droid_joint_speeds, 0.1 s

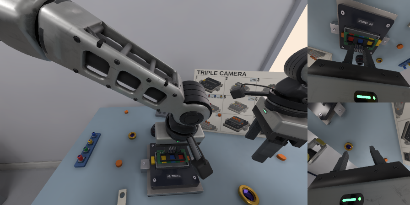R joints 132 83 -107 135 -69 104 -3, 275 -304 142, 1 0 -100, 83 -55 1, 64. L joints 132 -8 -112 106 112 -59 99, 327 -93 91, 26 -2 -96, 6 100 -1, 27. Torso joints 239. Base. Camera 129 -11 385, 85 -10 -52, -12 -99 0

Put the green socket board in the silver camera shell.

[0.00, 0.00, 0.00, 0.00, -0.01, -0.01, 0.00, 0.42, 0.00, -0.09, -0.16, 0.03, 0.01, 0.20, 0.03, 1.00, 0.003, 0.000, 0.000, 0.00]
